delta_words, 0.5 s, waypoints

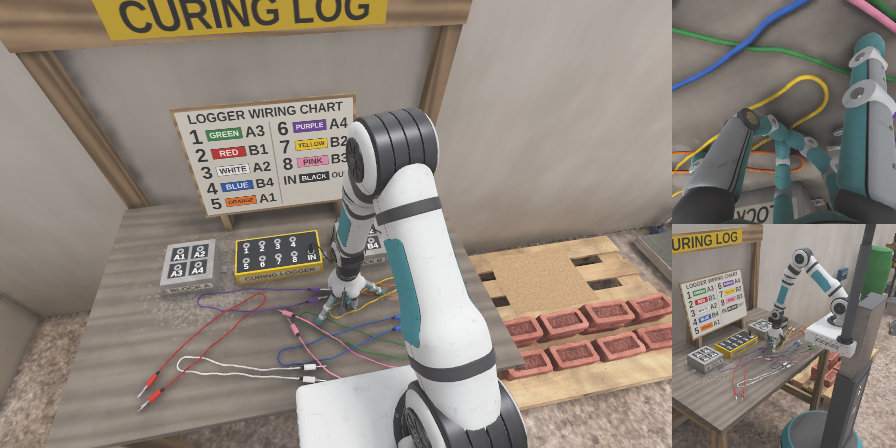R 32 894 456, 1 100 0, -44 0 90, 0, tips 0 -7 135, 105 -34 136, 5 5 136, -6 5 136, -106 -35 135. Base. Camera 896, 0 76 65, 100 0 0

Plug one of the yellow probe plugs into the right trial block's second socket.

R left 10 up 11 near 6 tipaway 0t500510492i496501503m493492494r507493493l505502504 B500500500
